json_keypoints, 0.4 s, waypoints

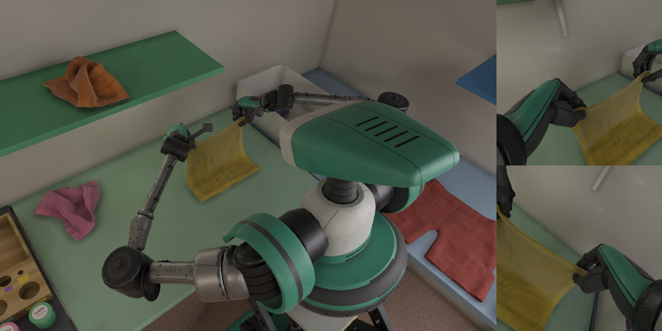R 576 -179 168, 18 13 -98, 97 17 20, 0, tips 17 42 122, 21 58 125, 4 57 125, -12 54 122, -28 56 109. L 575 26 179, 9 -50 -86, -96 17 -20, 0, tips 15 -38 125, 21 -50 126, 4 -49 126, -13 -47 122, -28 -49 109. Base. Camera -160 515 1015, 48 -50 -72, -65 -76 9
{"right": {"points": [554.8, -194.8, 284.8, 566.2, -181.1, 165.7, 586.0, -177.6, 169.7], "thumb": [16.9, 42.3, 122.1], "index": [20.6, 58.2, 125.0], "middle": [4.0, 57.3, 124.7], "ring": [-12.4, 53.6, 121.8], "little": [-27.9, 55.5, 109.4]}, "left": {"points": [564.1, 86.2, 281.6, 565.7, 27.5, 176.5, 585.0, 24.1, 180.6], "thumb": [14.5, -37.7, 124.6], "index": [21.2, -50.5, 125.6], "middle": [4.0, -49.4, 125.7], "ring": [-12.7, -47.4, 121.9], "little": [-27.7, -48.8, 109.4]}, "base": [0.0, 0.0, 0.000]}

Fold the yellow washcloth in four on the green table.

{"right": {"points": [579.7, -195.6, 256.5, 594.1, -181.4, 137.8, 613.4, -178.2, 142.2], "thumb": [17.2, 52.3, 118.1], "index": [20.0, 50.2, 121.9], "middle": [4.2, 54.2, 123.3], "ring": [-12.5, 53.5, 121.8]}, "left": {"points": [589.9, 85.6, 253.1, 593.5, 26.9, 148.0, 612.7, 23.5, 152.4], "thumb": [17.0, -56.3, 117.1], "index": [19.7, -39.4, 121.6], "middle": [4.5, -43.7, 122.7], "ring": [-12.6, -47.9, 121.9], "little": [-27.7, -49.4, 109.4]}, "base": [-0.1, 0.0, 0.000]}
